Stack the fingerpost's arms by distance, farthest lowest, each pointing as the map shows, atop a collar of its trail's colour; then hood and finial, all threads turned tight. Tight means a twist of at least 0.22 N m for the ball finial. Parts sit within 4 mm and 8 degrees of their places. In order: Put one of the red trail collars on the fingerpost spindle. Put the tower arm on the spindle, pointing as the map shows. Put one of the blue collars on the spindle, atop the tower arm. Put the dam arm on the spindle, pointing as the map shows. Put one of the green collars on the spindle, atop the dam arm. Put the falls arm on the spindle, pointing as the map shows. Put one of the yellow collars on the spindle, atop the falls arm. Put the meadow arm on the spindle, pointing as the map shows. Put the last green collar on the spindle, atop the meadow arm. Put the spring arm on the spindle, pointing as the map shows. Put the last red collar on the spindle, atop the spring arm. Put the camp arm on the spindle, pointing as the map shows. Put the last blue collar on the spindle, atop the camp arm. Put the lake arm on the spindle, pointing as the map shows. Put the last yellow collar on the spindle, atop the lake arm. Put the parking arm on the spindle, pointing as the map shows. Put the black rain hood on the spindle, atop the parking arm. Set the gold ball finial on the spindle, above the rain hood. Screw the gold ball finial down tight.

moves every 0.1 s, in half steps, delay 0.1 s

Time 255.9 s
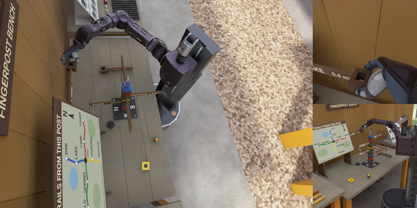C566 R422732393505578437400500491043t510512604i520567605m506568605r492535547l481536542e487715472

R526384513494516502500
R527386511493516503500
R528392509493516503500e519454492
R526404507494516502500t508547479r500501500e521454491
R525422505495514504500e518462491
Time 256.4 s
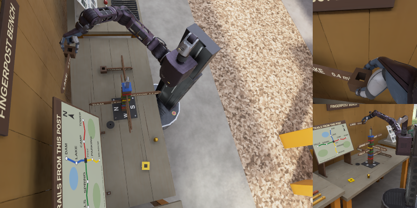C566 R427703397495574433400498505043t510512604i520567605m506568605r492535547l481536542e491705471

R521442504497512503500
R514460501497508503500
R510476500t508547479
R504490499498502501500
hold
